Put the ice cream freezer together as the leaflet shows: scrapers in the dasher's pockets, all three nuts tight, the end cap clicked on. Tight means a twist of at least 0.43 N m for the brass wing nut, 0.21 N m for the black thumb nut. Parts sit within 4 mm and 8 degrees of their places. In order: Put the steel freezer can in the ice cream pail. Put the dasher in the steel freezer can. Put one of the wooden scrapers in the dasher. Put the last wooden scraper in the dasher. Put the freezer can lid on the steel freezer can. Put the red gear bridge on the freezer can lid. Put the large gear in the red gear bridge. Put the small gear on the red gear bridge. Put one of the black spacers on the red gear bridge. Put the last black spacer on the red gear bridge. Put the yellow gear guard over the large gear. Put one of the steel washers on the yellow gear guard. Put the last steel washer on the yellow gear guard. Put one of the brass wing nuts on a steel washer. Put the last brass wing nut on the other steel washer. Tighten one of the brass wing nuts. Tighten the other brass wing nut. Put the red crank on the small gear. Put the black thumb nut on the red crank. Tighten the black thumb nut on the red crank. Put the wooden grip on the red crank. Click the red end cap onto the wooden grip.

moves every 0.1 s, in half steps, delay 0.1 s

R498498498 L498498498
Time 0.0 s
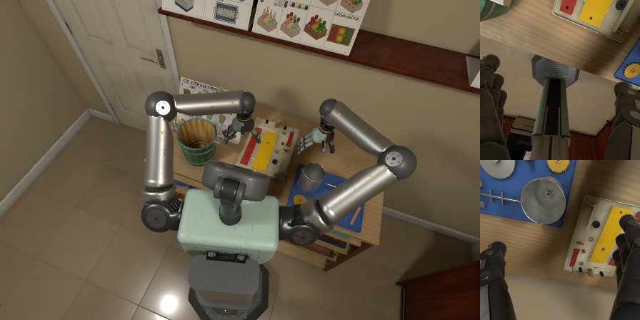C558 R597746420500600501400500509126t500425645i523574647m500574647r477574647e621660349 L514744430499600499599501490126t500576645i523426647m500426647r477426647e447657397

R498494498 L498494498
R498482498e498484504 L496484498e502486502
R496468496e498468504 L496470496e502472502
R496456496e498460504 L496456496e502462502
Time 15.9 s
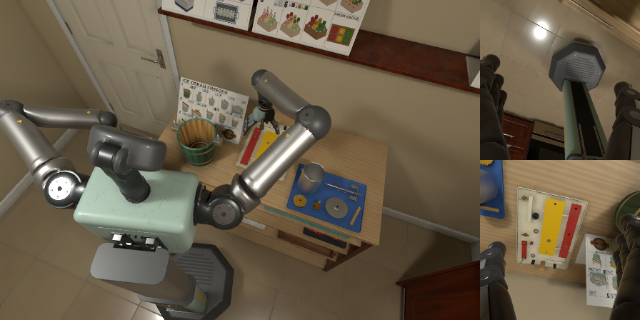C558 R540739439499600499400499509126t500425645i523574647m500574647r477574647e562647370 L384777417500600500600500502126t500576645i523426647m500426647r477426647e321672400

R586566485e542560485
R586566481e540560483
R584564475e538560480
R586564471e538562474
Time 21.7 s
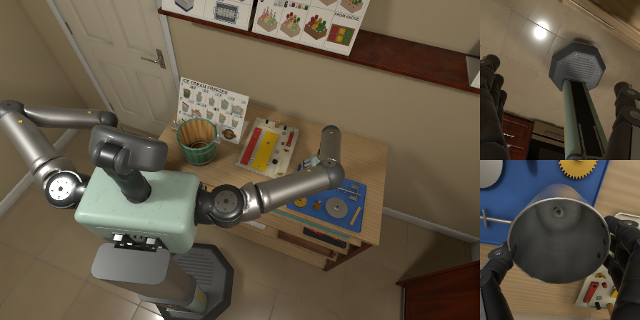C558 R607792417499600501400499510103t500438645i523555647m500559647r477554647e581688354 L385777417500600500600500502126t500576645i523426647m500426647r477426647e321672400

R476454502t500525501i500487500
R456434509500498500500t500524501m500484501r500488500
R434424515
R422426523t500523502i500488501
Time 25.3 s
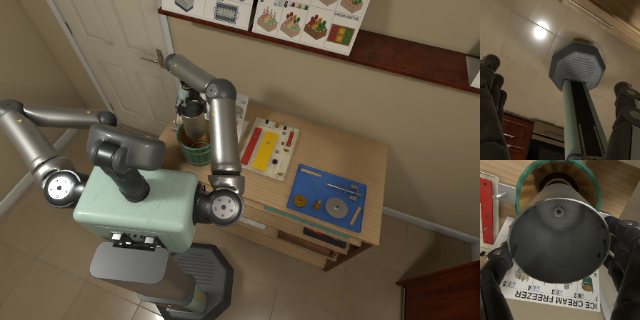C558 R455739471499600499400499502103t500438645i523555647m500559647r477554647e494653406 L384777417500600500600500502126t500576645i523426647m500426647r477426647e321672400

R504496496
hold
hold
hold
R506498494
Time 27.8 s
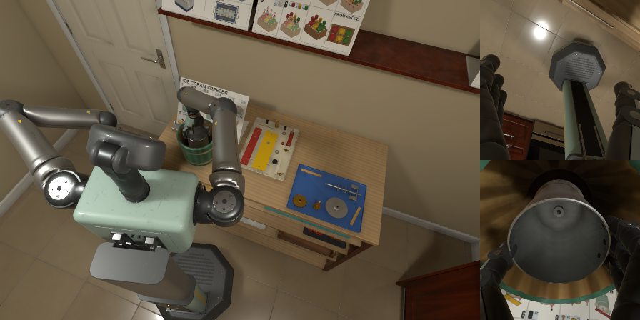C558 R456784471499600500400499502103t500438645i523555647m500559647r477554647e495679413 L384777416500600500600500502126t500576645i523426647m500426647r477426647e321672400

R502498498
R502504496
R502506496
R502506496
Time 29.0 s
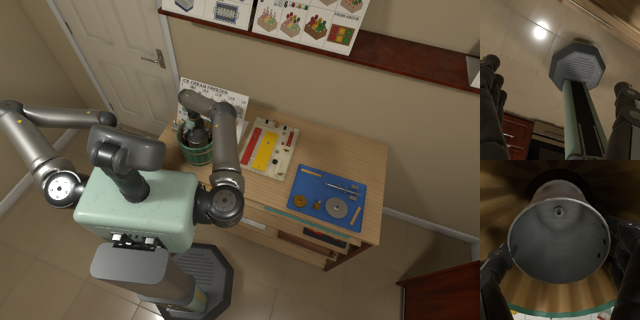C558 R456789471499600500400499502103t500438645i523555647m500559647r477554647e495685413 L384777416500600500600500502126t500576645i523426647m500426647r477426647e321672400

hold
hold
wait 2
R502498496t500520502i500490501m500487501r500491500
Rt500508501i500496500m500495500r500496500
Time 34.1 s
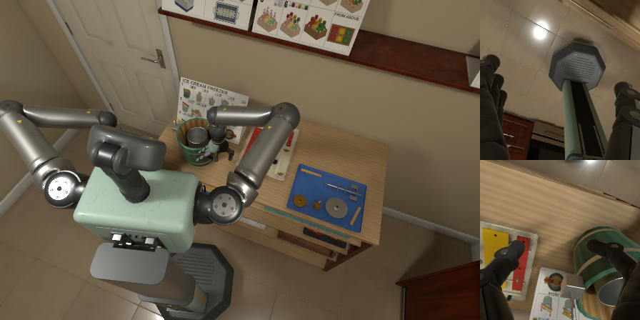C558 R491774421499600500400499502066t500450645i523603629m500534635r477598633e553667391 L384777417500600500600500502126t500576645i523426647m500426647r477426647e321672400

R575506421t500510491m500490497
R575508435t500509488m500490499
R573510447t500510489m500495500e563532429
R554508467500500498500t500510492m500495500e545532447
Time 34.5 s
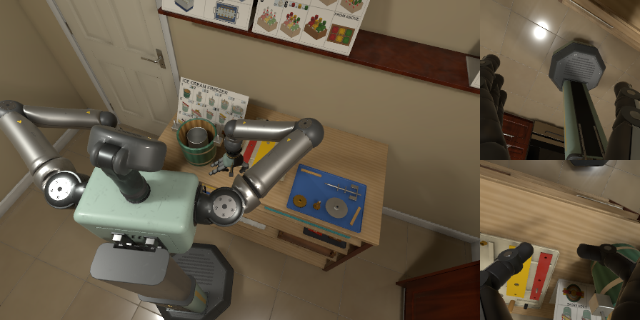C558 R508775405499600501400499502042t500463635i523603629m500523630r477598633e569671375 L384777416500600500600500502126t500576645i523426647m500426647r477426647e321672400

R530506484t500508496
R510502494t500507499
Rt500506500
R498498498t500507501m500499500
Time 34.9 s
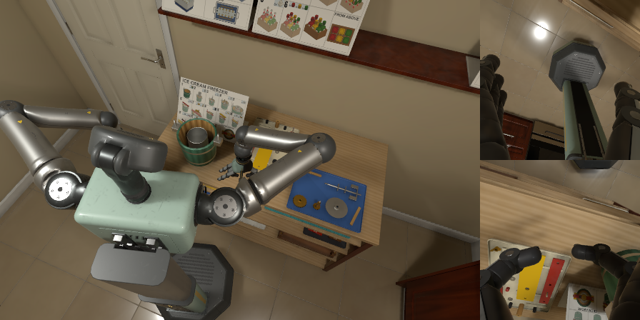C558 R514777402499600501400499502029t500473628i523603629m500520631r477598633e572673371 L384777417500600500600500502126t500576645i523426647m500426647r477426647e321672400

Rt500505500
Rt500504500
Rt500500499m500497499r500504496
Rt500500499m500500501r500505496 B501498498
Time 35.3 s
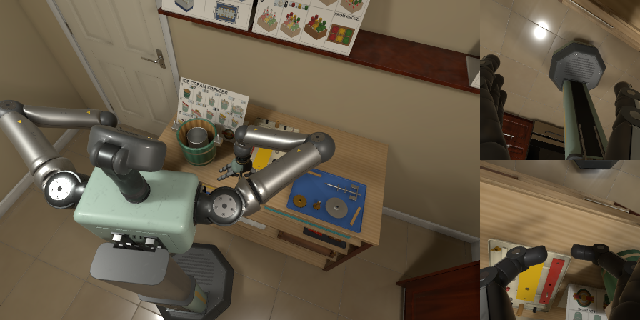C558 R514777402500600500400500502023t500478629i523603629m500519630r477598633e572673371 L384777417500600500600500502126t500576645i523426647m500426647r477426647e321672400

Rt500501499m500498499 B503493492
Rt500502500m500501500 B506485482
Rm500501500 B509476473
B512468465
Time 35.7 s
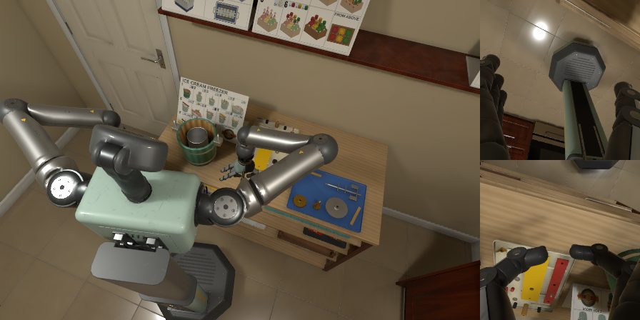C558 R520776400500600500400500506022t500479628i523603629m500518630r477601630e581673365 L392777420501600500600499498126t500576645i523426647m500426647r477426647e332672408

B515461456
B517455449
B519448442
B519444437
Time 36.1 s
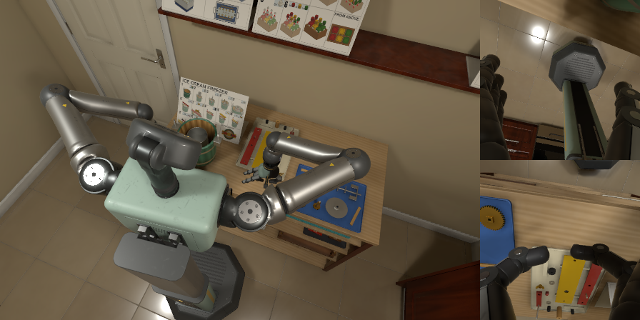C558 R552777392500600500402500520022t500479628i523603629m500519630r477602630e607673348 L427777430500600500599500484126t500576645i523426647m500426647r477426647e367672427

B520440432
B521438429
B522435427
B523435427
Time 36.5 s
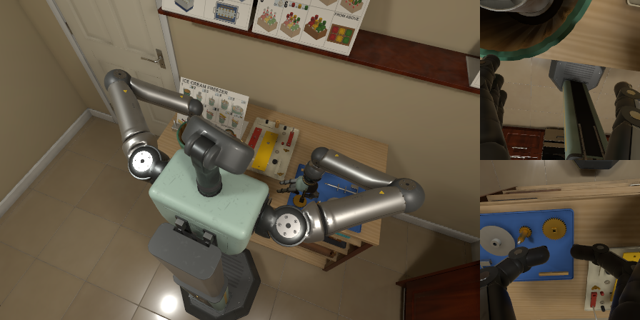C558 R593776372500600500408500540022t500480628i523603629m500519630r477602630e639673315 L479777434500600500593500464126t500576645i523426647m500426647r477426647e422672445

B522436428
B522436427
B520440433
B519444437
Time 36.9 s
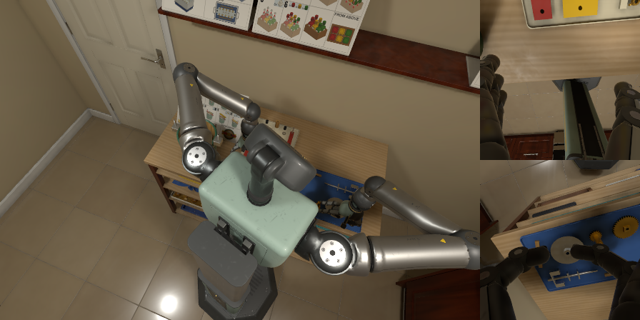C558 R632777341500600501419499559022t500480628i523603629m500519630r477602630e663673277 L534777428500600500583500444126t500576645i523426647m500426647r477426647e478672450

B519448440
B517454447
B515460455
B512467463
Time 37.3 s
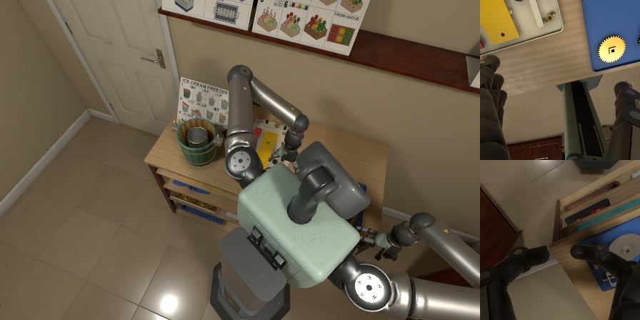C558 R656777311500600501431499572022t500480628i523603629m500519630r477602630e675673245 L575777413500600500572500431126t500576645i523426647m500426647r477426647e522672446

B509476472
B507483480
B504491489
hold
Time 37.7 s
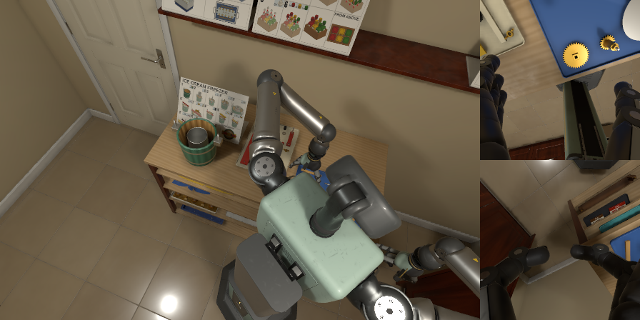C558 R665777297500600501437499578022t500480628i523603629m500519630r477602630e679673232 L593777405500600501566500425126t500576645i523426647m500426647r477426647e539672443

hold
hold
hold
hold
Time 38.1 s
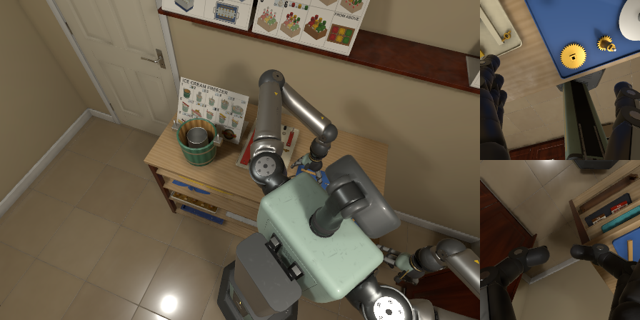C558 R665776297500600500437500578022t500480628i523603629m500519630r477602630e679673232 L592777405500600500566500425126t500576645i523426647m500426647r477426647e539672443

hold
hold
hold
hold
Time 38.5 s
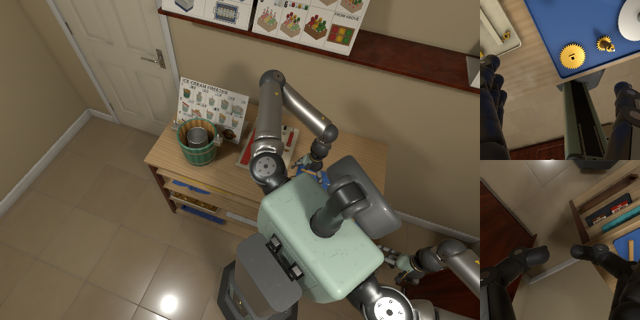C558 R665777297500600501437500578022t500480628i523603629m500519630r477602630e679673232 L593777405500600500566500425126t500576645i523426647m500426647r477426647e539672443

hold
Li500495498r500495498
Li500487494r500487494
Li500477487r500477487
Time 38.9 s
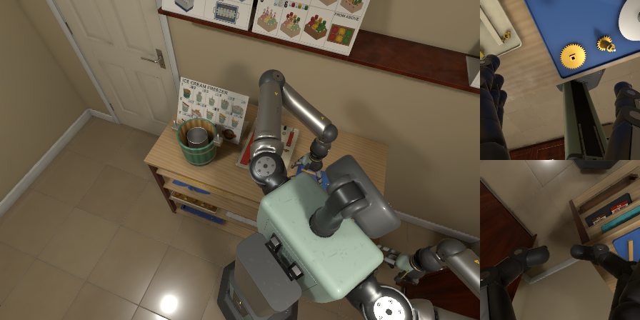C558 R665776297500600501437500578022t500480628i523603629m500519630r477602630e679673232 L593777405500600500566500425126t500576645i523424646m500426647r477424646e539672443

hold
Li500484489r500484489
Li500491492r500491492
hold
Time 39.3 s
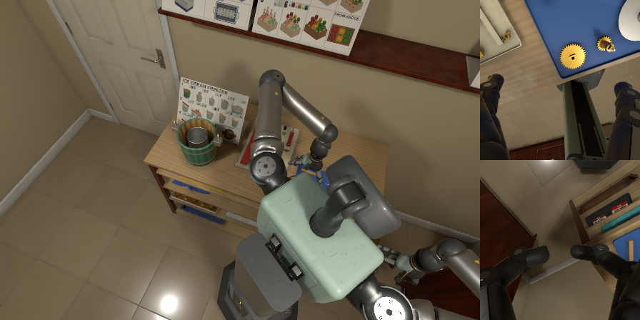C558 R665777297500600501437500578022t500480628i523603629m500519630r477602630e679673232 L593777405500600500566500425126t500576645i523401633m500426647r477401633e539672443

hold
L506508502500472500500t500498500m500502500
L512516506500444500500t500495500m500505500
L518522508500426500500t500492500m500508500
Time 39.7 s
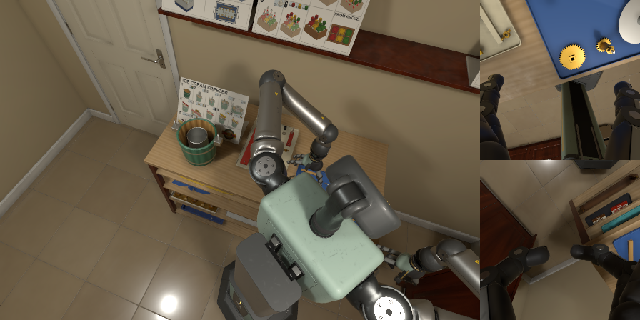C558 R665776297500600501437500578022t500480628i523603629m500519630r477602630e679673232 L594778405500600500576500435126t500575645i523398629m500427647r477398629e541674443

L522524510500412500500t500490500m500510500e526514500
L520526510500408500500t500489500m500511500e528514498
L520528510500408500500t500491500m500511500
L520526510500408500500t500493500m500511500
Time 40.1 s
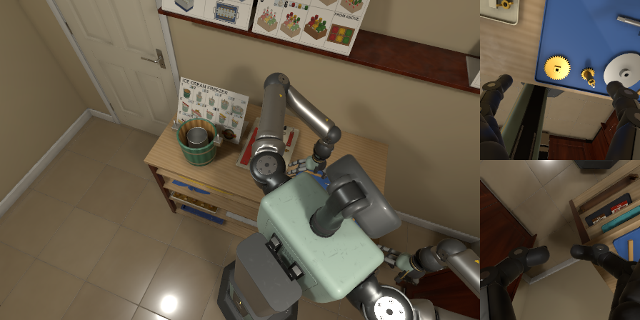C558 R665777297500600501437500578022t500480628i523603629m500519630r477602630e679673232 L599784408499600500600501495106t500563646i523398629m500440647r477398629e546678443

L522526510500408500500t500494500m500511500
L522526510500408500500t500494500m500511500e522520498
L520526510500408500500t500493499m500511496e520518498
L520524510500410500500t500492499m500511491
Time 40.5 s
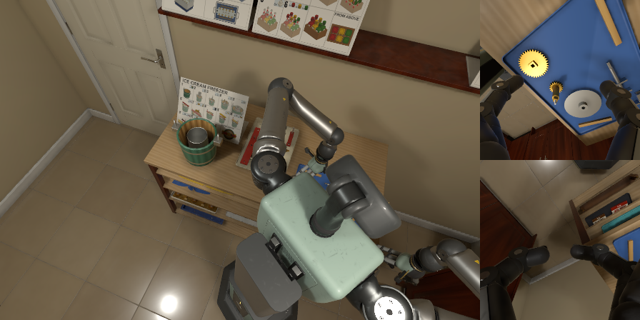C558 R665777297500600501437500578022t500480628i523603629m500519630r477602630e679673232 L604790410499600499579501562086t500556646i523398629m500453647r477398629e550682443

L522526510498408498500t500492499m500511487
L520528512498406498500t500492498m500510487
L520526512500408500500t500491495m500510492
L520526510500408500500t500491492m500510496e516526496
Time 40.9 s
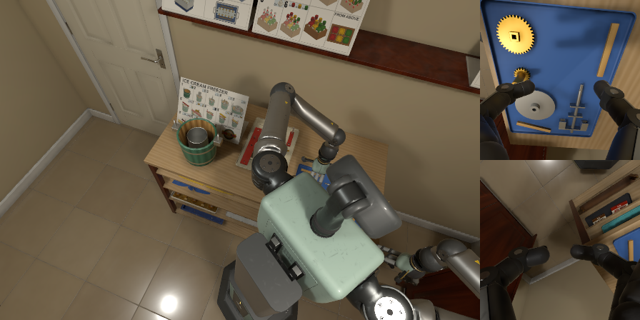C558 R665777297500600501437500578022t500480628i523603629m500519630r477602630e679673232 L609796413499600498519502598063t500548644i523398629m500467633r477398629e552689442

L520526510500410498500t500490489m500510499e514522496
L522526510500410498500t500490488m500506500e512524496
L520526510498408498500t500490491m500505500e510526496
L520526510498408498500t500492495m500504500
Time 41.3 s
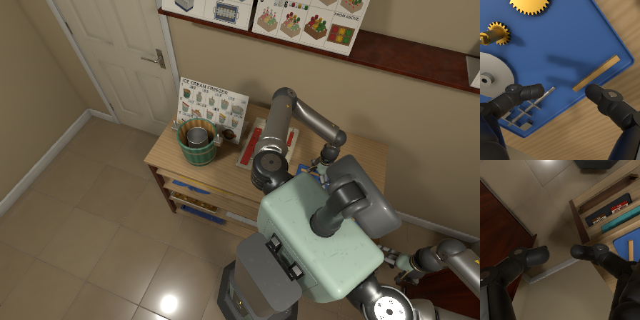C558 R665777297500600501437500578022t500480628i523603629m500519630r477602630e679673232 L614802415501600498460502591042t500536634i523398629m500477631r477398629e554693441

L522524510500408498500t500493498
L520526510500408498500t500494500
L520526510500408498500t500493501
L520526510500410498500e518528490
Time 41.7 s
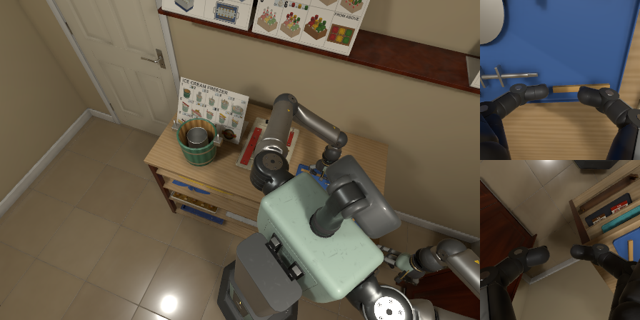C558 R665776297500600501437500578022t500480628i523603629m500519630r477602630e679673232 L620809417503600499406503535028t500527629i523398629m500480631r477398629e557702440

L520526510500408498500t500496500e522528488
L520526510500408498500t500500499m500503499e518530488
L520526510500408498500t500496497i500501502m500509496r500501502e520532486
L522526510500408498500t500498500i500499500m500501500r500499500e522534484
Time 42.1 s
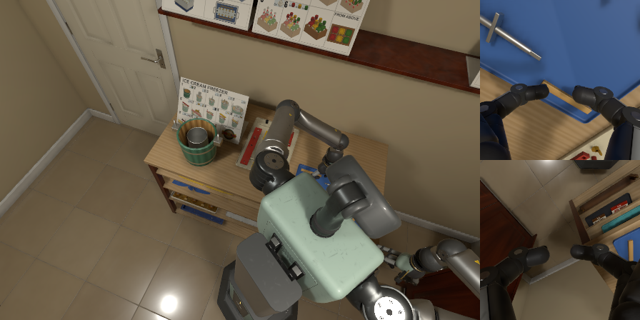C558 R665777297500600501437500578022t500480628i523603629m500519630r477602630e679673232 L625815420503600501406504465023t500523629i523398629m500482630r477398629e561708437

L520524510500410498500m500498501e522534482
L520524508502414498500e524532480
L516522506502424498500e524528482
L510514504500448500500
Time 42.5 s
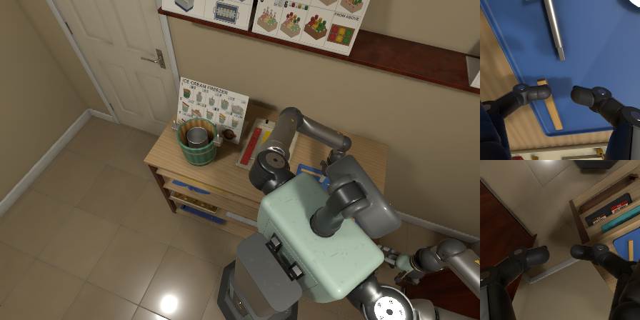C558 R665776297500600501437500578022t500480628i523603629m500519630r477602630e679673232 L630821422502600504448504414021t500521629i523397629m500482630r477397629e565715433

L504506502500472500500
L502500500
hold
L498498500
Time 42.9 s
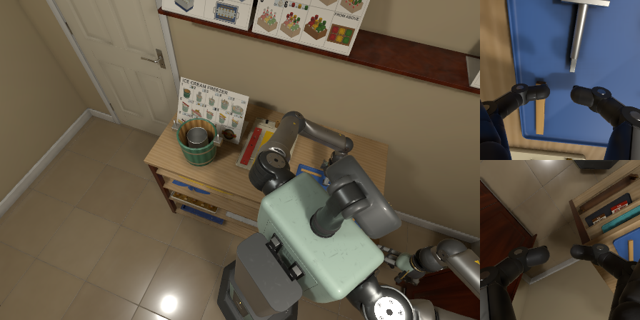C558 R665777297500600501437500578022t500480628i523603629m500519630r477602630e679673232 L631822422501600504466504406021t500521629i523397629m500482631r477397629e566716432

hold
L498498498
L506498486
L516496474
L514498476
